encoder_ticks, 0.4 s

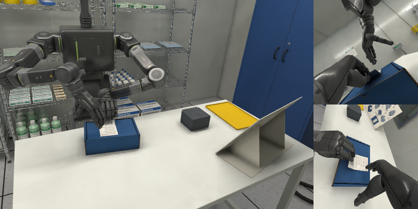R joints 73 30 -68 90 76 -76 -4, 506 -78 141, -8 -17 -98, 51 84 -18, 96, tips 15 -12 123, 21 101 126, 4 106 126, -13 107 122, -28 101 104. L joints 63 22 -112 114 -40 -97 106, 460 7 105, 83 -9 -54, -54 6 -84, 0, tips 16 -41 124, 22 -52 125, 4 -52 125, -12 -49 121, -28 -49 110. Torso joints 348. Base. Camera 1394 -168 658, -81 37 -45, 39 92 6
2883,2393,1278,3074,2909,1178,1999,96,15,-12,123,21,101,126,4,106,126,-13,107,122,-28,101,104,2766,2302,779,3342,1592,950,3251,0,16,-41,124,22,-52,125,4,-52,125,-12,-49,121,-28,-49,110,348,0,0,2048

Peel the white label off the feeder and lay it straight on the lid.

2891,2357,1271,3022,2932,1165,1935,96,15,-12,124,21,105,124,4,106,125,-13,107,122,-28,104,103,2765,2302,779,3343,1594,950,3249,0,15,-51,120,20,-45,122,4,-48,123,-12,-49,120,-28,-50,110,348,0,0,2048
